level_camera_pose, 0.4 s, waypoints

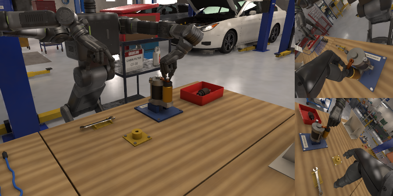R -198 230 872, 0 100 0, 97 0 -23, 92, tips 15 -7 124, 24 100 125, 6 100 125, -10 40 66, -22 39 59. L 91 312 993, 0 100 1, 99 0 12, 0, tips 18 -38 123, 16 -57 125, 7 -45 63, -10 -43 56, -22 -42 51. Base. Camera 1312, -1 39 92, 100 2 0
R450558468500600500597500477092t500500500i500500500m500500500r500500500l500500500 L523578498500600501599500512000t500500500i500500500m500500500r500500500l500500500 B500500500

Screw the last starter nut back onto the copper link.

R451558468500600500597500477092 L523578498499600502600501496000t500502500i500498500
